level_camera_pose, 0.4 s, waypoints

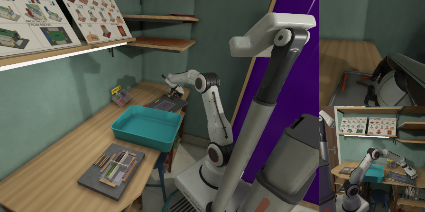R 145 622 1276, -23 93 29, 79 1 61, 3, tips 24 49 155, 26 85 157, 9 62 105, -14 57 94, -31 56 84. Base. Camera 652, 2 49 87, 100 -4 0
R536656569477593529579501561003t500500500i500500500m500500500r500500500l500500500 B500500500

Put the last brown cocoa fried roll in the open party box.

R536660570480593531581497559003i500499500m500499500r500500499l500500501
